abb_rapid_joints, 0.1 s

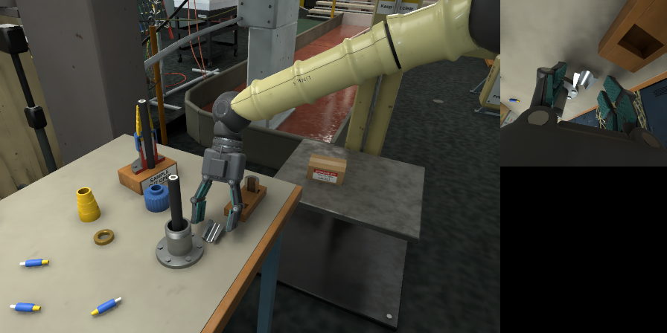R joints 101 46 49 79 139 66 70, 782 -323 33, -26 43 -87, -86 -50 1, 66. Torso joints 674. Camera 346 19 513, 60 -60 -53, -69 -72 4
MoveAbsJ [100.8,45.6,48.8,78.9,138.9,66.1,70.4], vmax, fine, tool0;
g_MoveTo 65.5;
Set_torso [674.3];

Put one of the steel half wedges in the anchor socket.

MoveAbsJ [100.7,45.6,48.8,78.9,138.8,65.9,70.4], vmax, fine, tool0;
